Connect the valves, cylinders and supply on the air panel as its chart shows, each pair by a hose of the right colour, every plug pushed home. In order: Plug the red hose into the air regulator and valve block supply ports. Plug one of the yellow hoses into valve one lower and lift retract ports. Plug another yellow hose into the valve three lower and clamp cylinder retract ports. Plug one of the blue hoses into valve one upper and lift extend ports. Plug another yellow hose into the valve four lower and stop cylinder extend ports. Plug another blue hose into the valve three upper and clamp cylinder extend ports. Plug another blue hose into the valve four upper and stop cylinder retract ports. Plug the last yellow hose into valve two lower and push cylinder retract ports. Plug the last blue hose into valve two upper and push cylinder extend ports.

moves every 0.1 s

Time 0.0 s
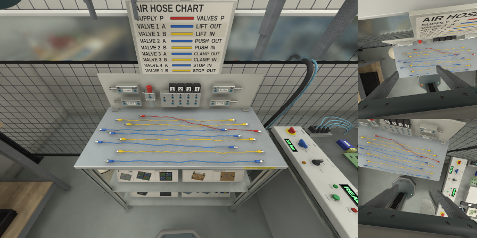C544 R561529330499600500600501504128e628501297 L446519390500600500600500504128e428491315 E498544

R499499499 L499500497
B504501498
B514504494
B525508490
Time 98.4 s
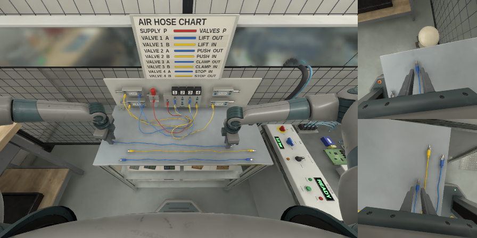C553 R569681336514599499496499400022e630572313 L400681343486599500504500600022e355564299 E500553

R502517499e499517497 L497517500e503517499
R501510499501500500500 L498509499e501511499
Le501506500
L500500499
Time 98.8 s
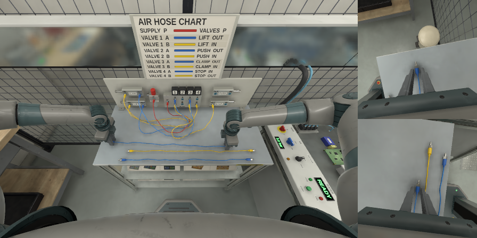C553 R569684336514599499496500400022e630576312 L399684343486599501504500600022e355568298 E500553

hold
hold
R501499499500500500478 L500499499500500500478
hold
hold
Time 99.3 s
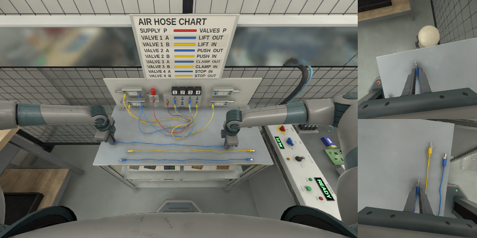C553 R570684336514599499496500400011e630576312 L399684343486599501504500600011e355568298 E500553

R500499499
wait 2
R499492500500498500500 L502491499
R498484500500496500500 L506482500501502500500
R497476503500492500500 L515471503501506500500
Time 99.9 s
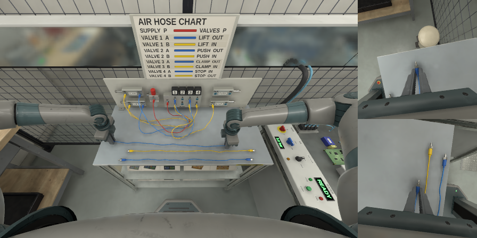C553 R569682336514599500498500400011e630575312 L400682343486599501504500600011e355567298 E500553

R495472506500488500500 L525464506501510500500
R495473512500485500500 L537461511501514500500
R495476516500482500500 L546463514502517500500e519483526
R497480519500481500500e494482509 L553466516502518499500
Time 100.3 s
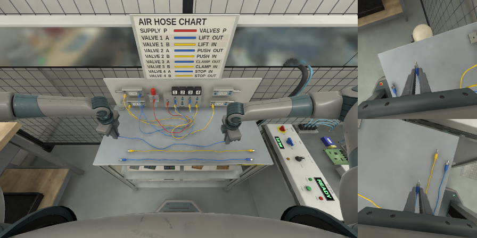C553 R568674340514599502514500401011e630569313 L410670347487599505519498598011e357562302 E500553

R498482520499480500500 L556469517502519499500
R500483522500480500500 L559474517502519499500
R501485522500480500500 L560479516502520499500
R504488523500480500500 L562484515502520499500
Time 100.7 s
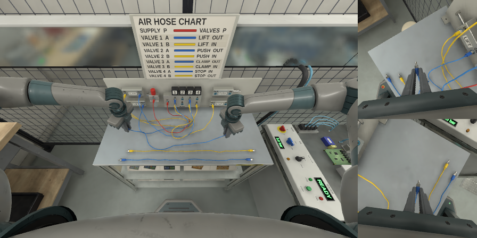C553 R567668347513599505537500407011e629564315 L429661352489599510540495592011e367558313 E500553

R507491524500480500500 L563488516502519498500e542496534
R509493525500480500500 L564490515502519498500
R511494525500480500500 L564491516502519498500
R511493525500479500500e500490501 L564491515502519498500
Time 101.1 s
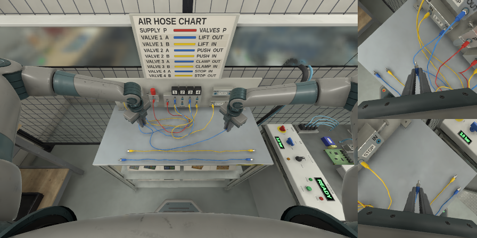C553 R570666356512599508558499418011e629561315 L451658358494599513560493580011e381557324 E500553

R511493525500479500500e500490501 L564492515501519498500
R511494525500480500500e501492500 L563492515501519498500
R511494525501480500500e498494502 L563492515501519498500
R511494526501480500500 L563491515502519497500
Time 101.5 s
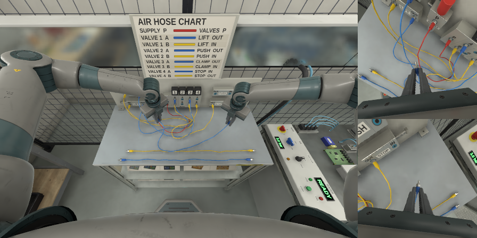C553 R573664365509599510576500435011e629558315 L472656364499599515576491565011e397557332 E500553

R510494525500480500500 L564491515502519497500
R509495525500480500500 L563492515502519497500e548503515
R507496526500480500500 L563491515501519497500e552502514
R506497527500480500500 L563491515501519498500e550501511
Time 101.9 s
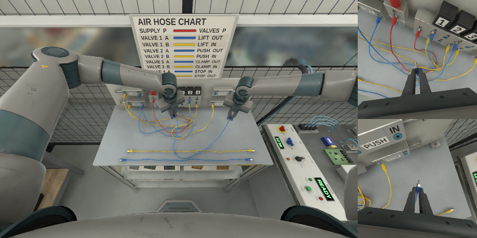C553 R577663374507599512589500455011e629557315 L494653369505599516588488546011e413557338 E500553

R504498527500480500500 L563491516501519497500e553503510
R502500527500480500500 L560493521501520497500
R501501527501480500500 L556495527501520497500
R500500528501480500500e485504512 L550497537501520497500
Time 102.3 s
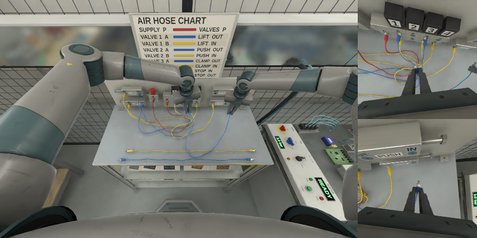C553 R578662383503599513597500477011e626557317 L514650376511598514596486525011e430557340 E500553

R500502526501481500500 L542501543501519497500
R500507524500483500500 L531507543501516497500
R500511519500487500500 L522512538501513498500
R499513513500492500500 L512514526502508498500
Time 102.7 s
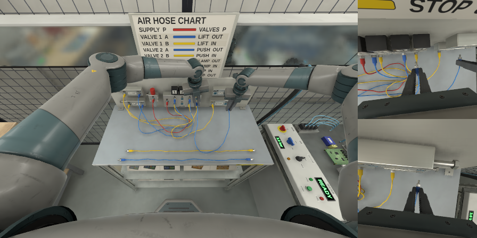C553 R578665392500599513600500497011e621559320 L527652391516598511598483505011e445564340 E500553

R499511508501496499500 L505512515502504499500
L500508506
R498502500
hold
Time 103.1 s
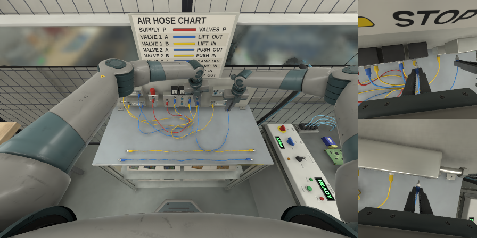C553 R578668394501599514600499501011e620561321 L529656395517598512598482501011e449567339 E500553

R500499499500500500500
hold
hold
hold
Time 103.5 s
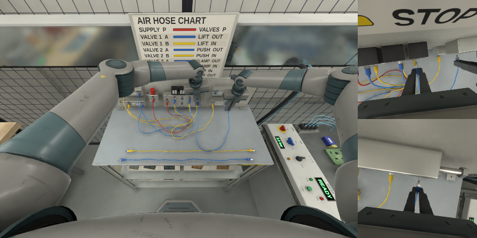C553 R578668394500599513600500501011e620561321 L529656395517598512598483501011e449567339 E500553

hold
hold
hold
R498498499 L497498499
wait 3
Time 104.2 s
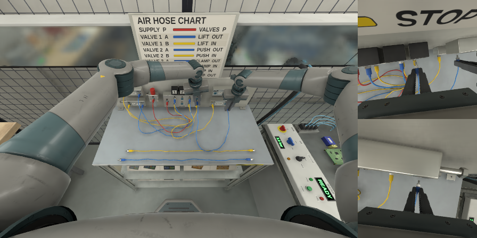C553 R578668394500599513600500500011e619561322 L528656395517598512598483501011e448567339 E500553

R499498498
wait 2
R499498501499500500500 L499499500499501500500
R498498504 L499499501498501500500
R498498506499499501500 L500499503
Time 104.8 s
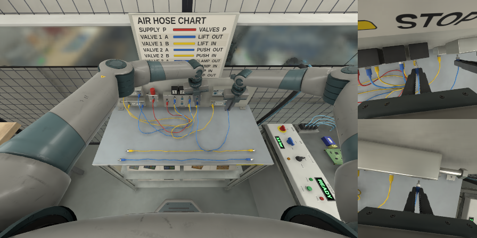C553 R578668395500599513600500501011e619561322 L528656395517598511598483501011e449568339 E500553

R498499508 L499499506e514502498
R499499510500500500500 L499499509
R498499512 L499498512
R498499516 L498499516
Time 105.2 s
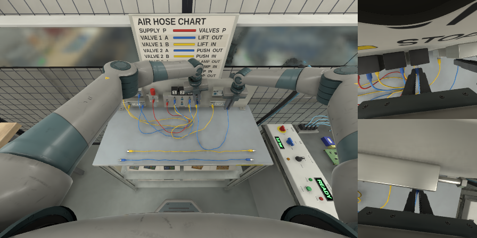C553 R578669398500599512600500501011e616563324 L528656398517598509598483501011e453569339 E500553

R499498520 L498499520
R499498517 L499499518
L499499514
R499499507 L499499507
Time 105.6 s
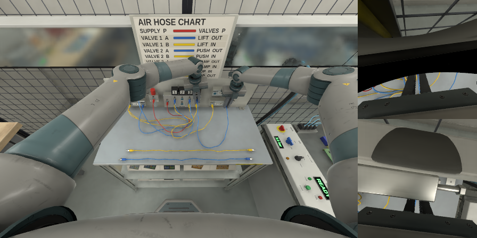C553 R578669403500600510600500501011e612565328 L528657403517598507599483501011e459571339 E500553

R499499502 L499499503
R499499498 L499499499
R499499496 L499499496
R499499495 L498499495
